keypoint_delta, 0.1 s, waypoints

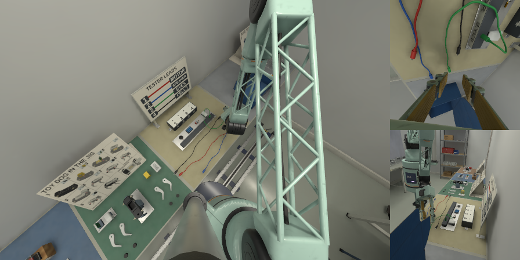R 257 841 526, 14 70 70, -71 -43 56, 50. Base. Head 42 66. Camera 940, 0 91 41, 100 0 0

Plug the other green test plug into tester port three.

R492510507537481502513505499 B500500500 E499499
